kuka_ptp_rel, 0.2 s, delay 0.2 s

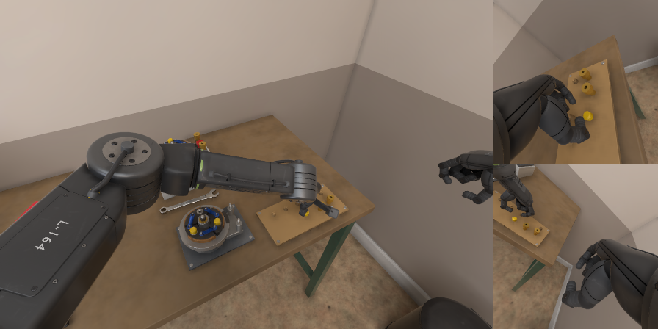R joints 123 101 -110 115 92 -66 -3, 421 -429 191, 0 0 -100, 95 31 0, 14, tips 14 21 90, 14 58 92, 6 37 62, -8 34 55, -18 33 50. L joints 88 -4 -108 81 55 -52 68, 503 -178 38, 0 0 -100, -83 56 0, 14, tips 14 -21 90, 14 -58 92, 6 -37 62, -8 -34 55, -18 -33 50. Torso joints 666. Base. Camera 136 -5 541, 73 -2 -68, -3 -100 0

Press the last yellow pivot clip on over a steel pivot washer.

R: GRIP(13.9)
L: PTP_REL {A1 -3.91, A2 0.23, A3 2.46, A4 -1.26, A5 -3.11, A6 -1.33, A7 -1.88}
L: GRIP(13.8)
